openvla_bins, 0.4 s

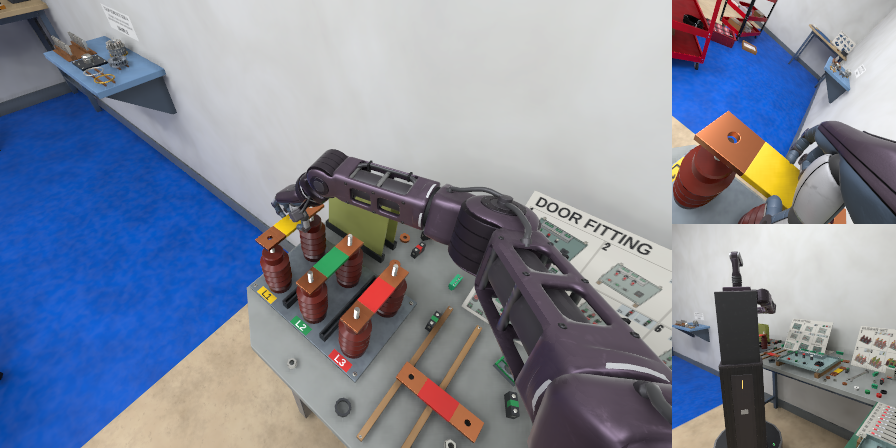R -95 -1 705, -2 69 72, -76 -48 44, 22, tips 14 15 91, 15 62 92, 5 38 53, -9 36 47, -17 32 45. Base. Head -9 49. Camera 706, 0 -66 -75

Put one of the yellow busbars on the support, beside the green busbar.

128 130 130 128 128 128 22 128 128 128 128 128 128 128 128 128 128 128 128 128 128 128 128 128 128 128 128
